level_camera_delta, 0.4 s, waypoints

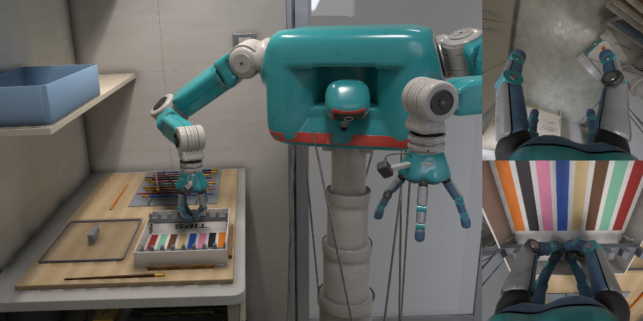R -151 542 1276, -3 100 -1, -71 -1 71, 14, tips 0 -13 121, 14 0 122, 0 14 123, -14 0 122. L 305 377 837, 0 100 0, -94 0 35, 126, tips 0 73 123, 73 0 123, 0 -73 123, -73 0 123. Base. Camera 1387, -1 29 96, 100 4 0

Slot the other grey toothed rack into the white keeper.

R500510499500500500487t500516490i473502481m500470477r527501481 L500500500 B500500500
